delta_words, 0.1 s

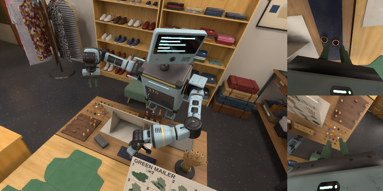R -306 583 845, 0 100 0, -95 0 -32, 26. L 18 875 499, -9 99 8, -64 0 -77, 31. Base. Camera 1703, 6 60 80, 100 -10 0

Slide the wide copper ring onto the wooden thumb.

R right 0 L left 1 down 18 near 1 cw 1 B500500500
